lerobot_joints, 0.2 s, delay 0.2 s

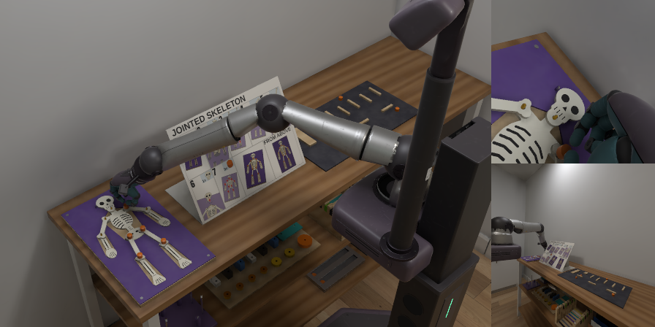R joints -27 84 38 40 105 -38 -124, 667 466 37, 0 0 -100, 95 32 0, 0, tips 18 35 106, 19 56 108, 7 43 74, -10 40 66, -21 39 59. Torso joints 738. Base. Camera -560 1057 1364, 57 -49 -66, -65 -76 0
{"j1.pos": -27.2, "j2.pos": 83.7, "j3.pos": 37.9, "j4.pos": 39.7, "j5.pos": 104.5, "j6.pos": -38.0, "j7.pos": -124.1, "grip.pos": 0, "thumb_x.pos": 17.8, "thumb_y.pos": 34.9, "thumb_z.pos": 106.3, "index_x.pos": 18.7, "index_y.pos": 55.7, "index_z.pos": 108.3, "middle_x.pos": 6.7, "middle_y.pos": 43.3, "middle_z.pos": 73.7, "ring_x.pos": -10.1, "ring_y.pos": 39.8, "ring_z.pos": 66.0, "little_x.pos": -21.5, "little_y.pos": 38.5, "little_z.pos": 59.2, "t1.pos": 738.2, "forward.pos": 0.0, "left.pos": 0.0, "turn_left.pos": 0.0}

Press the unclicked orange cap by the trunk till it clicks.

{"j1.pos": -27.4, "j2.pos": 84.2, "j3.pos": 37.9, "j4.pos": 39.3, "j5.pos": 104.5, "j6.pos": -37.9, "j7.pos": -124.1, "grip.pos": 0, "thumb_x.pos": 17.3, "thumb_y.pos": 40.1, "thumb_z.pos": 106.4, "index_x.pos": 19.6, "index_y.pos": 51.4, "index_z.pos": 107.3, "middle_x.pos": 6.7, "middle_y.pos": 43.6, "middle_z.pos": 73.4, "ring_x.pos": -10.3, "ring_y.pos": 39.6, "ring_z.pos": 65.6, "little_x.pos": -20.8, "little_y.pos": 38.7, "little_z.pos": 58.5, "t1.pos": 738.2, "forward.pos": 0.0, "left.pos": 0.1, "turn_left.pos": 0.0}
